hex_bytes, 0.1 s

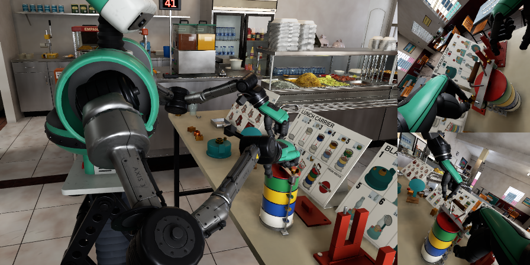R 233 391 768, 17 90 41, 70 -40 59, 30, tips 15 16 124, 15 78 125, 6 44 74, -10 40 66, -21 39 60. L 273 378 941, 12 99 7, -87 8 49, 0, tips 15 -40 124, 16 -54 126, 6 -45 64, -10 -42 57, -22 -41 52. Base. Camera 646, 1 35 94, 100 -2 0

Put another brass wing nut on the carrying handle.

800800800800800800B0680080080080080080080080080080080080080080080080280281F800800800FFF800800800800800800800800800800800800800800800800800800
